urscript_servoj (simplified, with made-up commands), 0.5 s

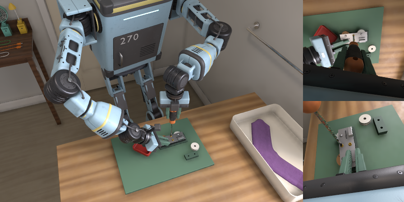R joints 97 33 -129 86 2 16 -112, 489 -89 46, 15 75 -65, 98 -20 0, 10. L joints 98 2 -91 77 -97 88 -136, 472 -50 187, -1 1 -100, 51 86 0, 32. Torso joints 481. Base. Camera 993 -451 942, -61 35 -72, 51 86 -1
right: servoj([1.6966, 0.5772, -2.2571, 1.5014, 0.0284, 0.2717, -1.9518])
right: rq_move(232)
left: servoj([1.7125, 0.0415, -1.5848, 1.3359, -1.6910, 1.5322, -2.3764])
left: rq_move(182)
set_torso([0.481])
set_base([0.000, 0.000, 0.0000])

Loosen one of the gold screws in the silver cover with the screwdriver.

right: servoj([1.7033, 0.5786, -2.2588, 1.5068, 0.0284, 0.2691, -1.9496])
right: rq_move(255)
left: servoj([1.6763, 0.0514, -1.5340, 1.3519, -1.7381, 1.5661, -1.4896])
left: rq_move(255)
set_torso([0.480])
set_base([0.000, 0.000, -0.0001])
